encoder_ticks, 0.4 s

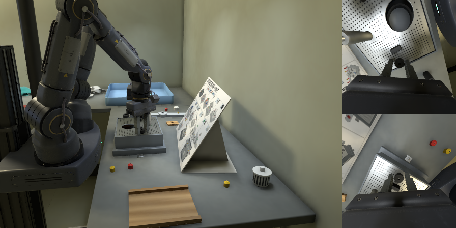R joints -42 27 -14 117 -15 47 93, 353 -60 91, 0 0 -100, -80 -61 0, 33. L joints -21 19 -2 121 -24 49 -87, 354 135 91, 0 0 -100, -84 54 0, 33. Torso joints 496. Base. Camera 309 -995 451, 16 94 -30, 99 -17 1
1571,2355,1886,3379,1874,2587,3104,33,1813,2267,2021,3428,1771,2602,1064,33,496,0,0,2048

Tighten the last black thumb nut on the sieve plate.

1684,2348,2024,3376,1801,2607,2579,33,1699,2269,1890,3431,1825,2587,1610,33,495,0,0,2048
